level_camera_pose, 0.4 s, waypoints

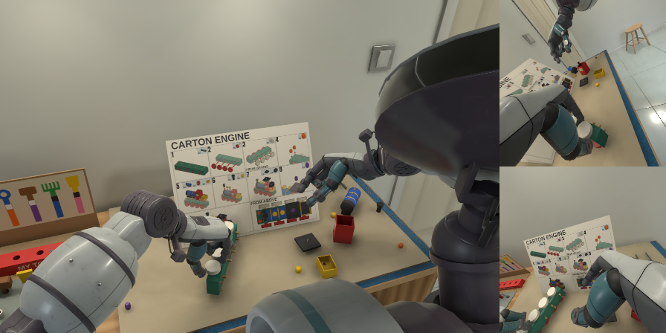R 158 615 789, -70 66 -28, -18 22 96, 34, tips 22 20 154, 21 95 155, 9 55 92. L -77 723 650, 3 100 5, -77 5 -64, 24, tips 21 -27 153, 22 -89 155, 8 -54 93. Base. Camera 822, 1 56 83, 100 -2 0
R540654447430566472482522596034t500500500i500500500m500500500 L481681413503600505423505436024t500500500i500500500m500500500 B500500500

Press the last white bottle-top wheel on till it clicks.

Rt500501500 L481681413503600505423505436020t500496500i500504500
